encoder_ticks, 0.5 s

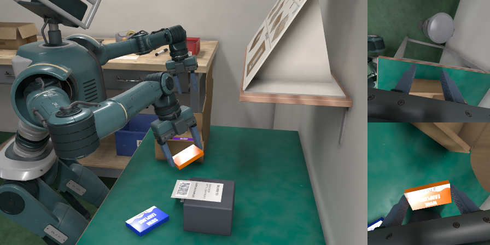R joints 103 67 -95 130 -99 83 -56, 409 -253 85, 32 0 -95, 83 48 28, 83. L joints 90 50 -73 115 87 -98 -37, 443 188 126, 21 -4 -98, 96 -20 22, 50. Torso joints 268. Base. Camera 360 -1165 568, 5 92 -39, 100 -5 -1
3215,2815,962,3522,923,2994,1408,83,3068,2616,1218,3359,3036,936,1622,50,268,0,0,2048

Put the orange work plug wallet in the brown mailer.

3242,2477,993,3412,1083,3169,1931,80,3069,2615,1218,3359,3036,936,1623,50,268,0,0,2048
